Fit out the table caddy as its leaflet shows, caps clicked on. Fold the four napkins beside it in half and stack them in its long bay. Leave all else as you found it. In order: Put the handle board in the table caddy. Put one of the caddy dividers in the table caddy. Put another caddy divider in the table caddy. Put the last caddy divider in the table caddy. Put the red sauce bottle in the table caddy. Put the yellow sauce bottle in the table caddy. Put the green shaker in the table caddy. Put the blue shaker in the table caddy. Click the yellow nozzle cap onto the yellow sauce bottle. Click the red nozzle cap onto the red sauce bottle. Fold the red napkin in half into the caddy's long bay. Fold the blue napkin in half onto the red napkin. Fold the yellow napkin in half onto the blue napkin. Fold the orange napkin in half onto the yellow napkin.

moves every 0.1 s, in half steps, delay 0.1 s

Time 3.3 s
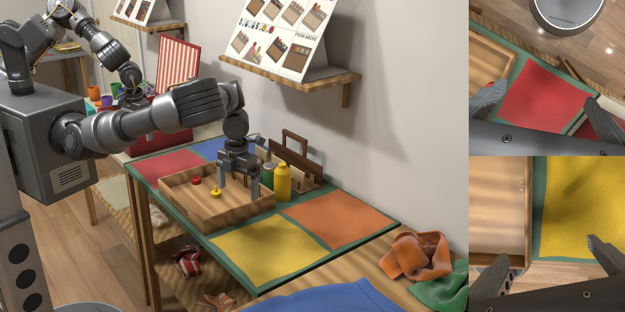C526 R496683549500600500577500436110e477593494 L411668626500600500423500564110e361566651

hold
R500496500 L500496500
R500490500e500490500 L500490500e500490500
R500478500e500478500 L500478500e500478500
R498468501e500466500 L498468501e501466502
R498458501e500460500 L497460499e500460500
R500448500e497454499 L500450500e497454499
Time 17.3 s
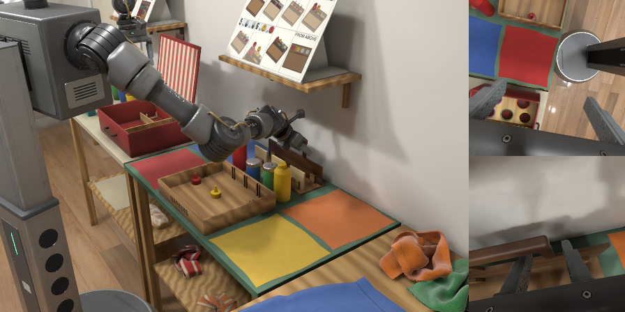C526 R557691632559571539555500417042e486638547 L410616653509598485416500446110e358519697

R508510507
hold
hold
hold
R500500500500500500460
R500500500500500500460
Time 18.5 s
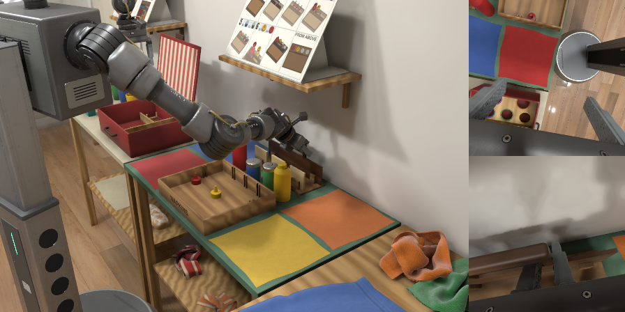C526 R559693633559571539555500417016e486638549 L410616653509598485416500446110e358519697

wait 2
R500498500
R500494500
R500490500e507492496
R500486500
R499486498
R498486501
R498486501
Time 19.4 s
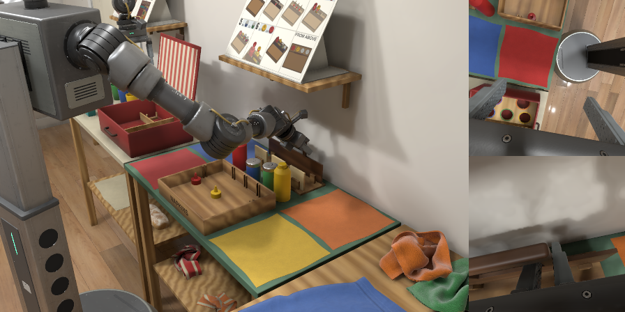C526 R559691633559571539555500417016e487637548 L410616653509598485416500446110e358519697

R500486500
R499488498
R499488498
R500486500
R500486500
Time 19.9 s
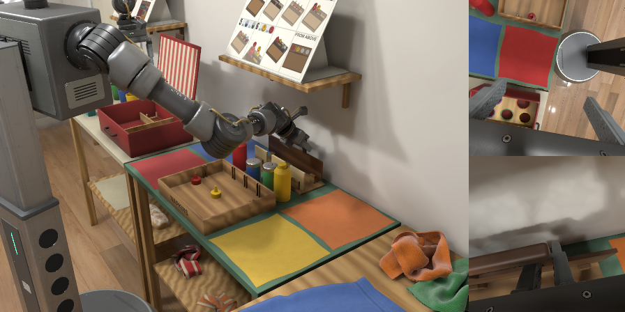C526 R559688633559571539555500417016e488636547 L410616653509598485416500446110e358519697

R500486500
R500486500
R498486501
R498486501
R498488501
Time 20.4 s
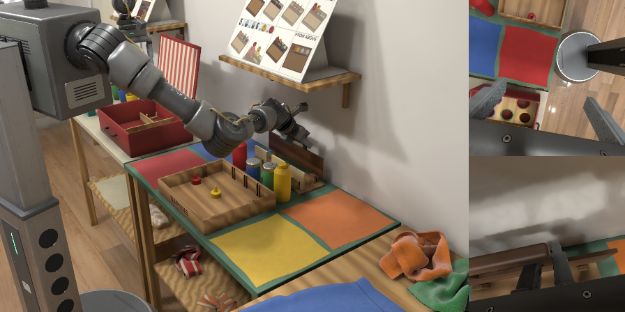C526 R559684633559571539555500417016e488635547 L410616653509598485416500446110e358519697

R500490500
R500492500
R500494500
hold
hold
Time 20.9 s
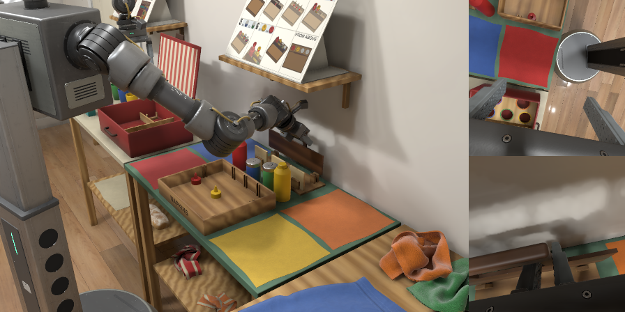C526 R559682633559571539555500417016e488635547 L410616653509598485416500446110e358519697

hold
hold
R498498501
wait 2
R498496501
R494492497
R486484491502500499500
R478476484504500495500
R469468480504500495500
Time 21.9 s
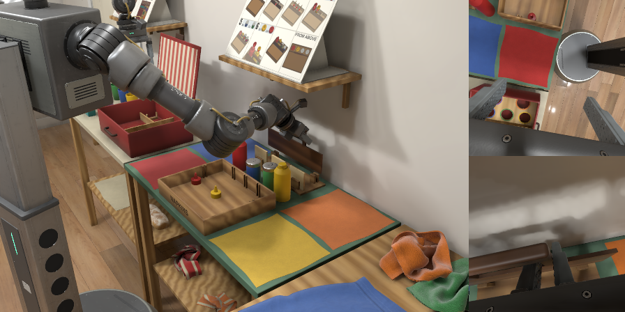C526 R557680632559570540555500417016e488635543 L410616653509598485416500446110e358519697

R464460474505500493500
R458452472505500493500
R457452471505500493500e497488447
R457450471503500494500
R455454472503500496500
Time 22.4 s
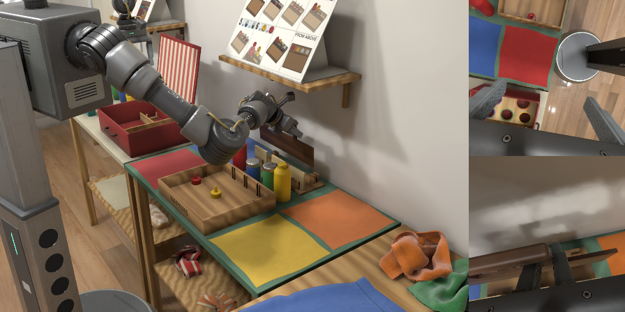C526 R547669625564564542555500417016e486633530 L410616653509598485416500446110e358519697

R455454470503500496500
R455454470
R454458468502500499500
R451468467
R446482463499500503500e504482478
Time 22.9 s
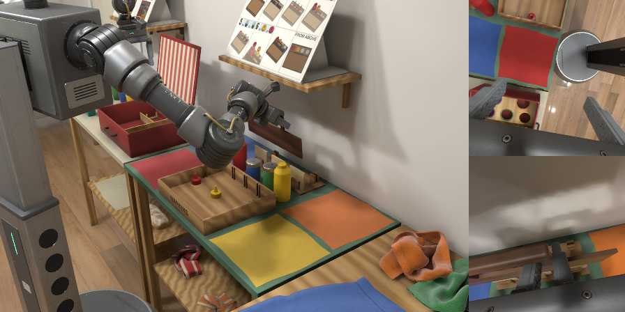C526 R535658617565562544555500417016e485631521 L410616653509598485416500446110e358519697

R442492463497500506500e512480484
R443500460495500507500e516472492
R441502461495500507500e527454490
R443506460497500506500e533438489
R445514461497502506500e531438486
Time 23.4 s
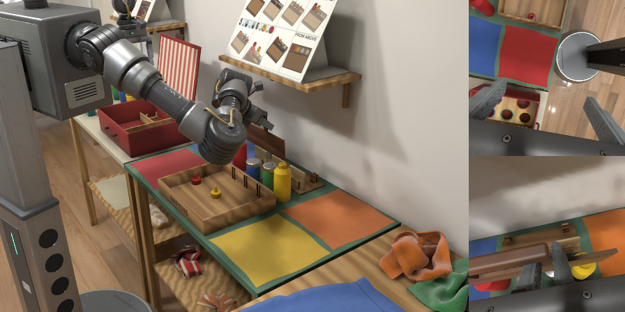C526 R520656608562566542556500417016e490621517 L410616653509598485416500446110e358519697

R448526462497500506500e517450482
R450536465496500505500e503468471
R452544469497500504500e478500455
R456542473499500503500e455522440
R459540474499500503500e436538430
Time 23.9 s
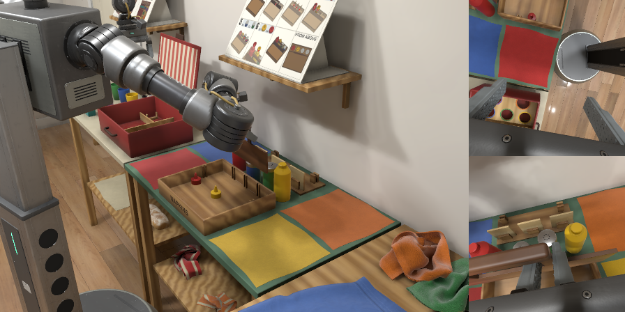C526 R507665599560569540555500417016e488617508 L410616653509598485416500446110e358519697

R462534479501498502500e406562430
R463530481501498502500e371598437
R471524479500500500500e357606456
R479518482
R490510490500502500500
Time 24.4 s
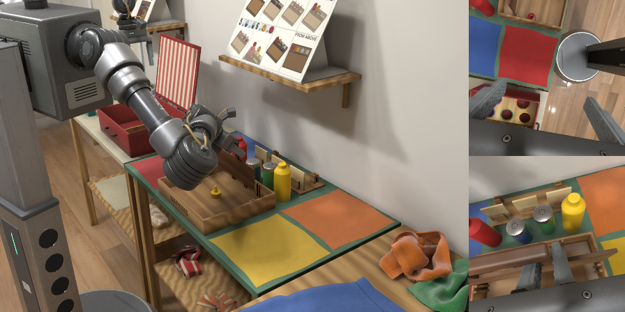C526 R498674593558571540556501417016e459638495 L410616653509598485416500446110e358519697

R495504496
hold
R501502502500500500500
R500500500
hold
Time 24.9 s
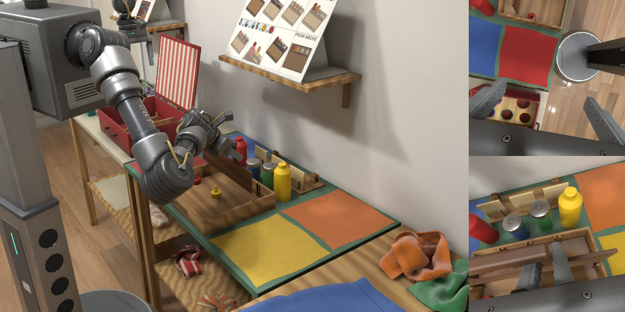C526 R498675592559571539555500417016e455641495 L410616653509598485416500446110e358519697

hold
hold
hold
hold
R498500501
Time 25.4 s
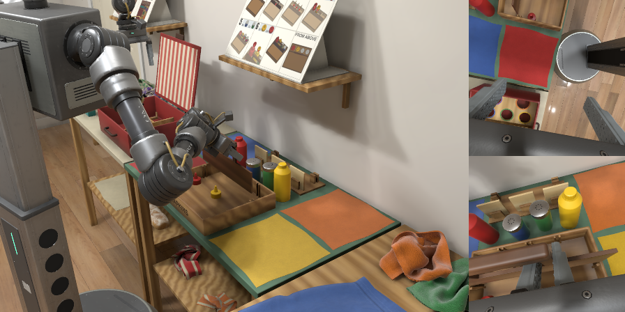C526 R497675592559571539555500417016e454641495 L410616653509598485416500446110e358519697

hold
hold
hold
hold
R500502500
R500506500
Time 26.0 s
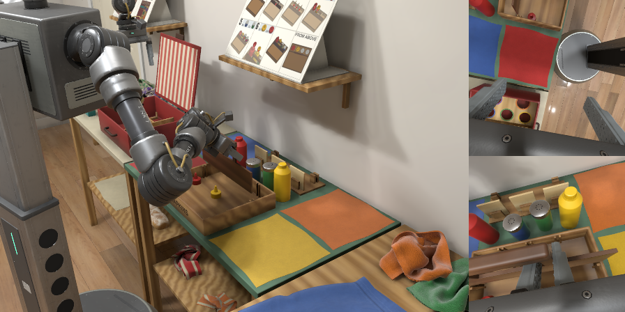C526 R497675592559571539555500417016e454641495 L410616653509598485416500446110e358519697

R498510501
R498510501
R500510500
R500510500
R500510500
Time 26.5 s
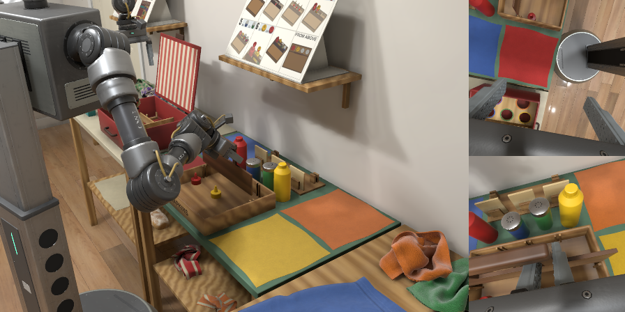C526 R497678592559571539555500417016e443648498 L410616653509598485416500446110e358519697

R500510500
R499512498
R497512499
R498512501
R500510500
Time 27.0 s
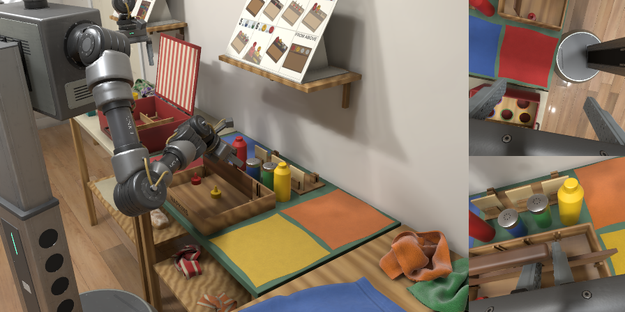C526 R497681592559571539555500417016e435653500 L410616653509598485416500446110e358519697

R500510500
R499496503
R499492503
hold
hold
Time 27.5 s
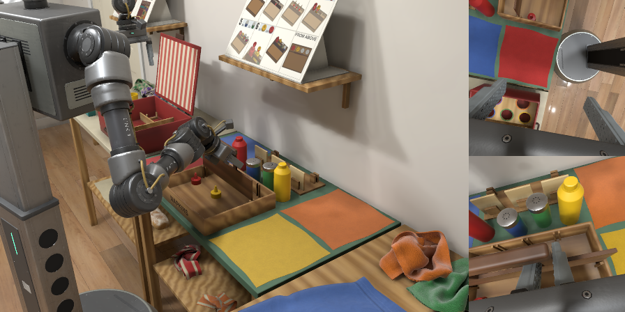C526 R497681592559571539555500417016e435653500 L410616653509598485416500446110e358519697

hold
hold
R498500501
R498502501
R498506501
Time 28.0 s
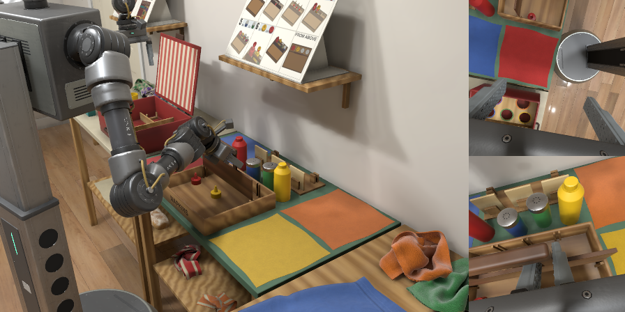C526 R497681592559571539555500417016e434654501 L410616653509598485416500446110e358519697

R498510501
R498498501
hold
hold
hold
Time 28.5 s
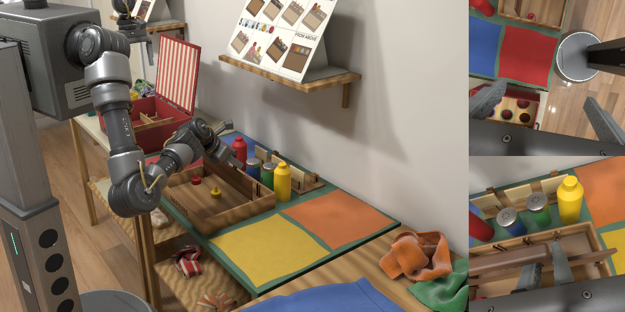C526 R497681592559571539555500416016e434654501 L410616653509598485416500446110e358519697

hold
hold
hold
hold
R500502500
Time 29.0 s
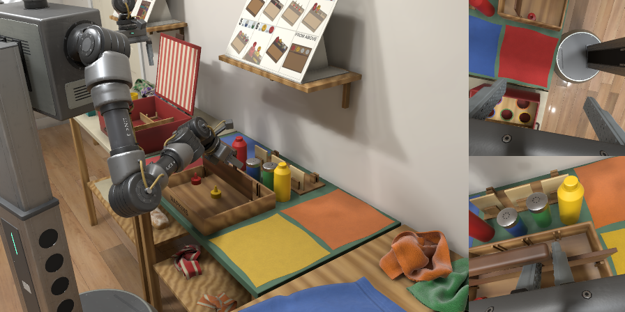C526 R497681592559571539555501417016e434654501 L410616653509598485416500446110e358519697

R502506499
R500510500
R500512500
R498498501500500500500
R499494503497500499500
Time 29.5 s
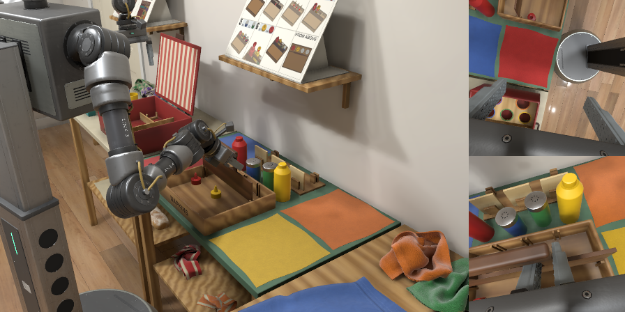C526 R497683591559570540555502416016e433654500 L410616653509599486416500446110e358519697

hold
hold
hold
hold
R500500500500498500500
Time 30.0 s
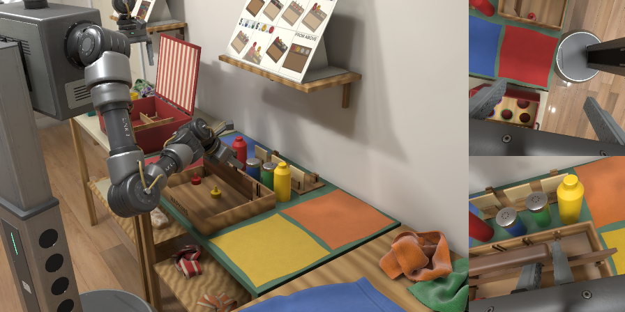C526 R498682592559571539555501416016e433654501 L410616653509598485416500446110e358519697

hold
hold
hold
hold
hold
R499500498
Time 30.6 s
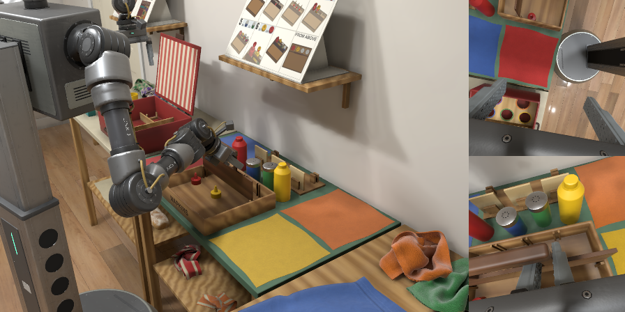C526 R498682592559571540556501417016e434653500 L410616653509598485416500446110e358519697

R499500498499502498500
R497504499
R497506499
R499508498
R500512500
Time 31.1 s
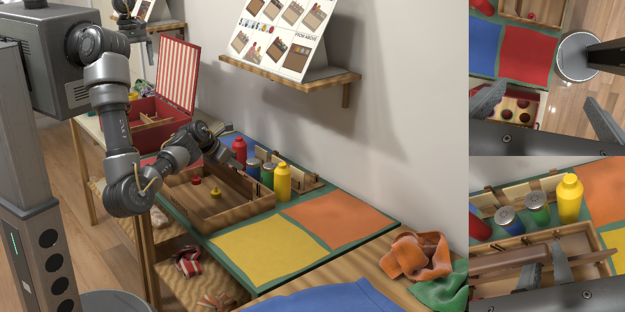C526 R497683592560570539555500416016e429656503 L410616653509598485416500446110e358519697

R500514500
R500512500
R497510499
R497510499
R499512498
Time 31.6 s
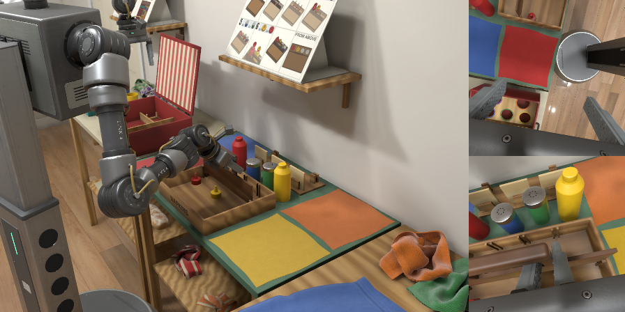C526 R497687592560570539555500416016e425658505 L410616653509598485416500446110e358519697

R500512500
R500512500
R500512500
R500512500
R497512499
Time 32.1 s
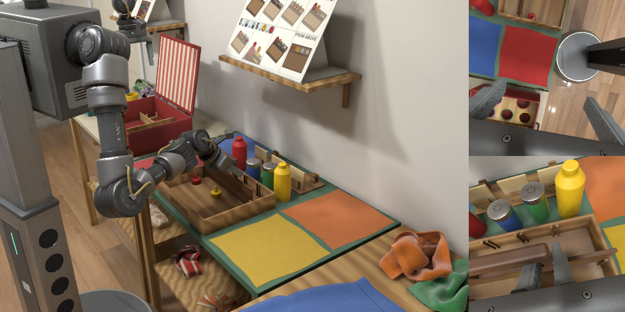C526 R498690592559570539555500416016e422659506 L410616653509598485416500446110e358519697

R497510499
R500510500
R500512500
R500512500
R497510499
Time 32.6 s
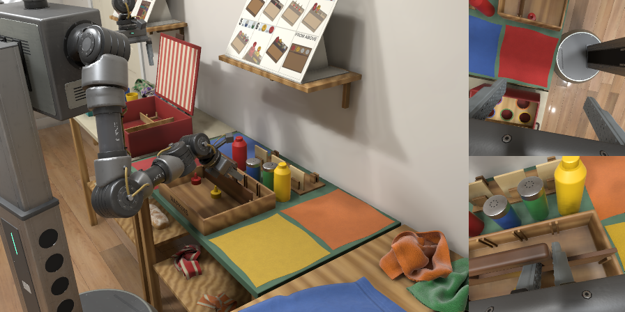C526 R497693592560570539555500416016e420659507 L410616653509598485416500446110e358519697

R499508498
R500510500
R500512500
R502500499500500500500
R500500500498500501500
hold
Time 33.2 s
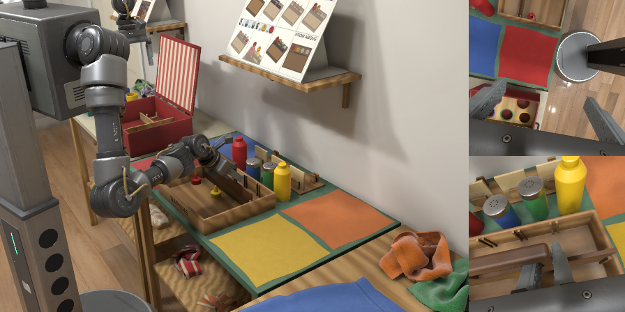C526 R497693592560570539555500416016e420659507 L410616653509598485416500446110e358519697

hold
hold
R500500500500500500500
R500502500500500500522
R500502500498500501500
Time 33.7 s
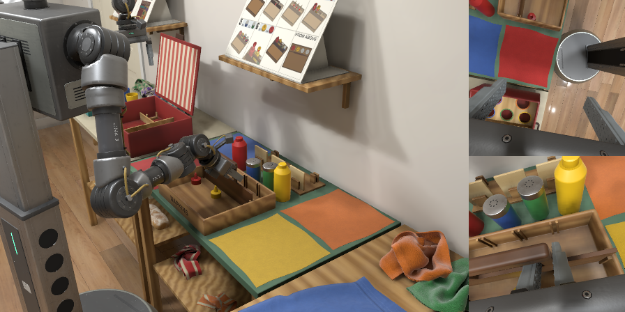C526 R497693592560570539555500416016e420659507 L410616653509598485416500446110e358519697

hold
hold
hold
hold
hold
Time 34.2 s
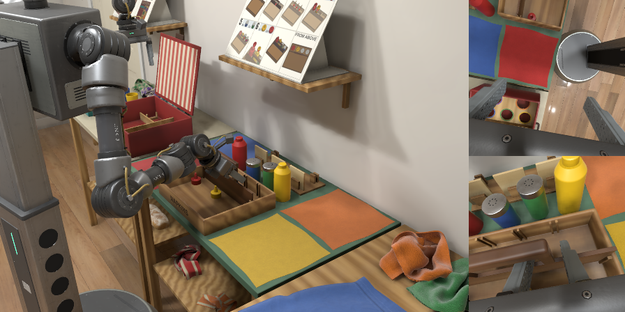C526 R497693592559571538555500416038e420659507 L410616653509598485416500446110e358519697

hold
hold
hold
R499498498
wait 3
R488486490500500500503
R476470485500500500504
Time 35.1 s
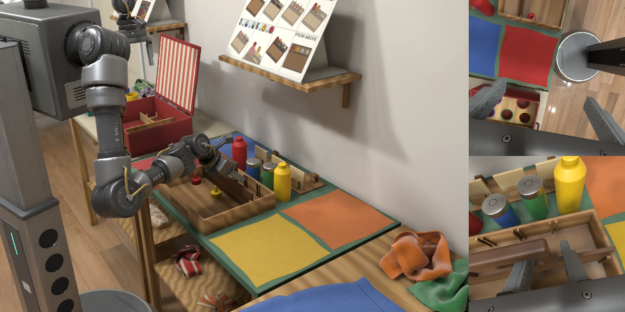C526 R497693591559571538555500416038e420659506 L410616653509598485416500446110e358519697

R470464482
R473466483
R483478489
hold
R500500500
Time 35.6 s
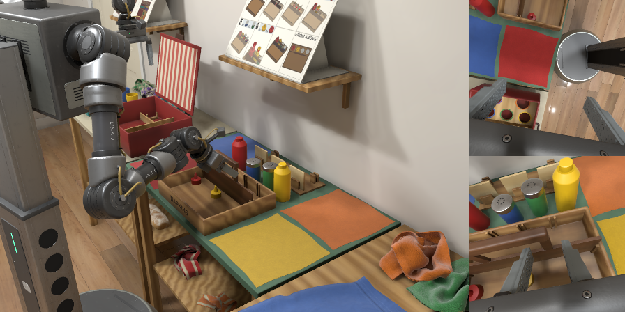C526 R491685587559571539555500416042e417656501 L410616653509598485416500446110e358519697

hold
L500498500
R500488500e511484494 L500488500e500490500
R500472500e511468494 L500472500e500472500
R500458500e507456496 L500458500e500458500
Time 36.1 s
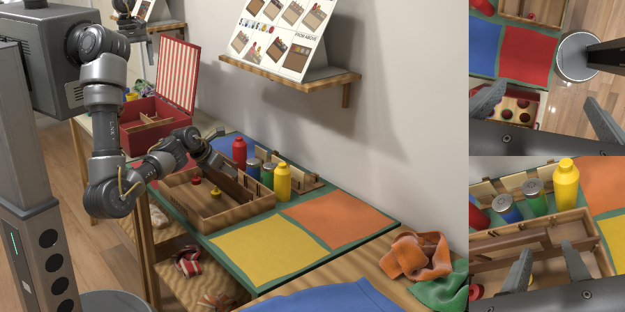C526 R491684588559571538555499416042e419653500 L410615653509598485416500446110e358516697

R500454500e504454498 L497454499e500454500
R500456500e500456500 L498458501e501456502
R500468500e495466503 L500470500e503468501
Re495484503
Re498498501 L500498500
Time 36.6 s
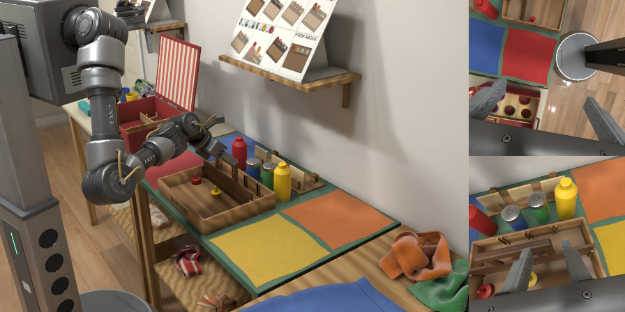C526 R491674588559571539555500416042e418644500 L410605653509598485416500446110e358507697

Re502502499
Re502500499
Re500500500
Re500500500
Re500500500
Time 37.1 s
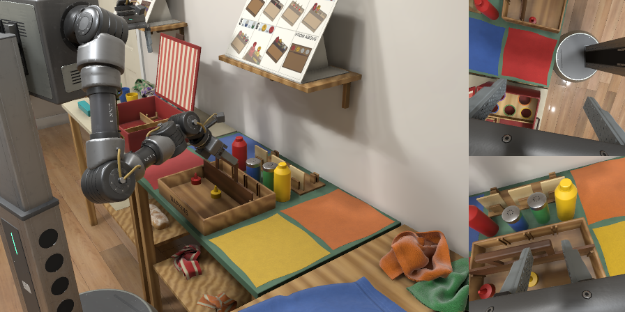C526 R491674588559571538555500416042e419644500 L410605653509598485416500446110e358507697

hold
R504500503504504503500
R510498506507508505500
R516496509512514505500
R523496513515518508497
R525496516518522508500
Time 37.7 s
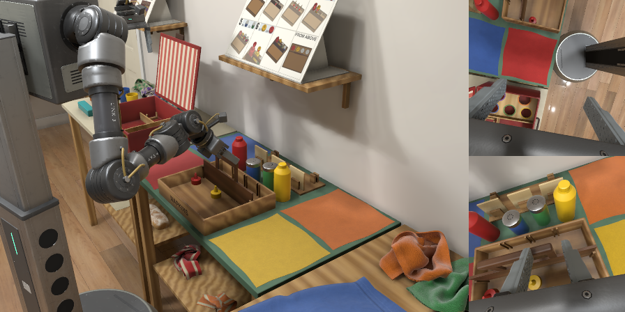C526 R494674589560570539548507413042e422645502 L410605653509598485416500446110e358507697

R530496518521524509500
R530496518524526510500
R533494519524528510496
R532496517524528510500
R530496518522526511500
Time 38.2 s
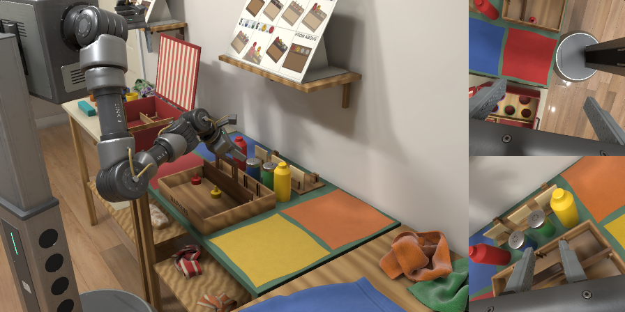C526 R502673594562568538526528407035e426648509 L410605653509598485416500446110e358507697

R530494518522526511500
R533496519522526511497
R537504519520528512500
R546512523518528513500
R553522526515528515500
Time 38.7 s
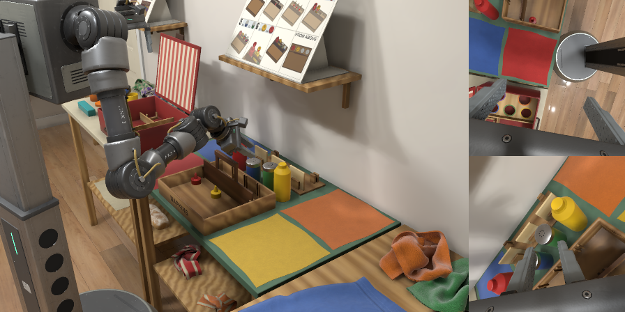C526 R511673598564568536499547412032e429653521 L410605653509598485416500446110e358507697

R561528529512528518500e533516575
R562530531513528520500
R563530530512530518500
R562532531512530518500
R562532531510528519500
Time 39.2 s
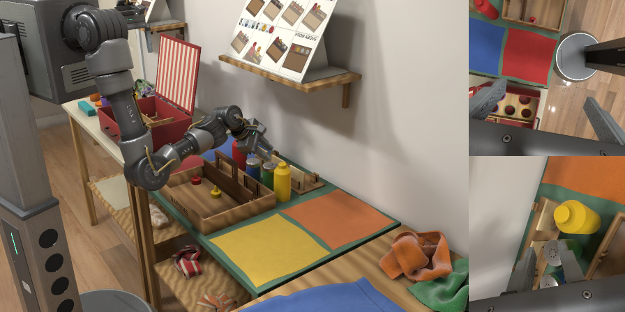C526 R527680606561574528470554422032e438656541 L410605653509598485416500446110e358507697

R562532531511528521500
R559528525509528520500
R547524516502524521500
R531520504493520524500
R522516495487516527500
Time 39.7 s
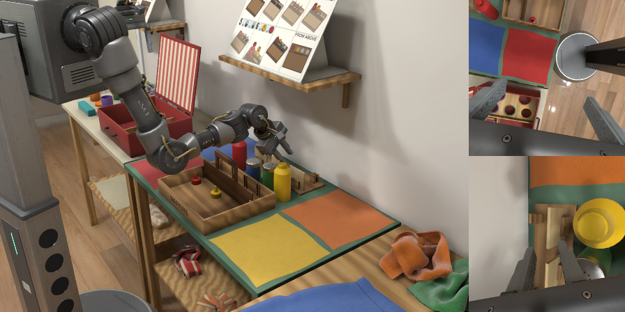C526 R541688612551584519443550435032e450652559 L410605653509598485416500446110e358507697

R518514491485514531500
R517512489485514531500
R517512489484514529500
R515512490484512529500
R515510490484512529500
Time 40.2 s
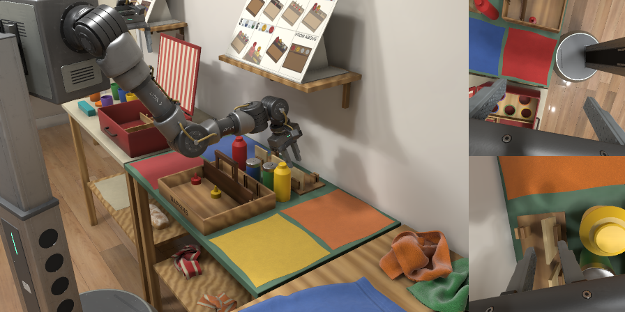C526 R546692610529596501424524439032e465642569 L410605653509598485416500446110e358507697

R513508491485512526500
R510506493487510523500
R506504494492506515500
R503502496497504511500
R499500498498502505500
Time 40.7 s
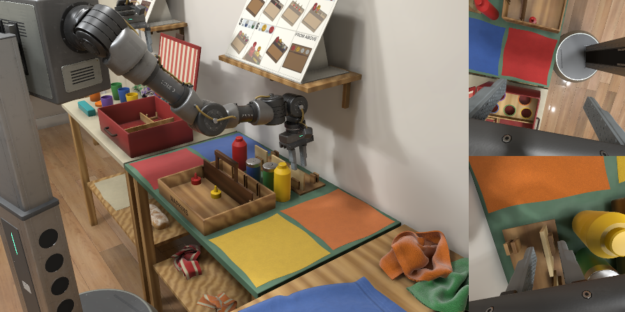C526 R548694608509599489417501444032e476632577 L410605653509598485416500446110e358507697

R500498500
hold
hold
R500506500
R502514499
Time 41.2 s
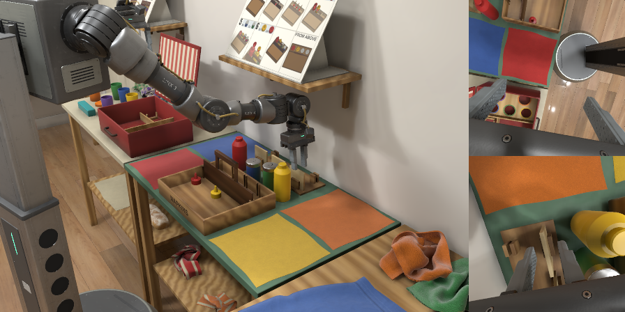C526 R548694608507599489417500445032e477631577 L410605653509598485416500446110e358507697

R503524501
R503530501500500500496
R500534500
R500534500
R500528500
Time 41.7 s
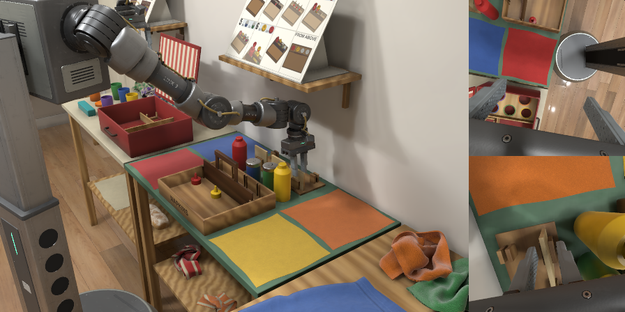C526 R549702608507599489417500445028e478629579 L410605653509598485416500446110e358507697

R500518500
hold
R500502500
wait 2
R500500500500500500472
hold
